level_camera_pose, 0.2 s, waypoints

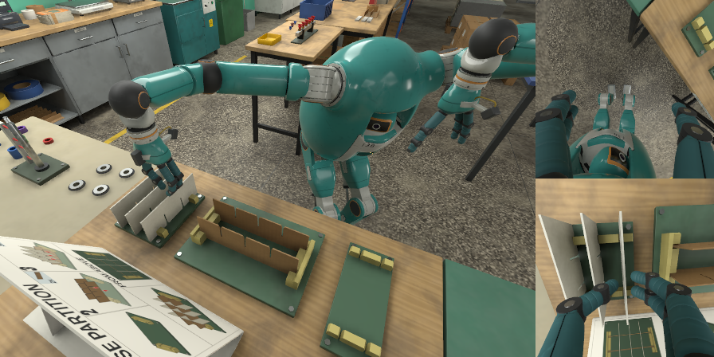R -251 481 480, 7 100 -3, 90 -8 -44, 16, tips 0 -17 145, 12 16 146, -12 16 146. L 430 380 548, 0 100 0, -94 0 -33, 126, tips 0 75 145, 12 -74 147, -12 -74 147. Base. Camera 602, 1 68 73, 100 -2 0
R437620370507600497590492456016t500500500i500500500m500500500 L607595387500600500406500467126t500500500i500500500m500500500 B500500500

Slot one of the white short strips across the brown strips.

Rm500501500
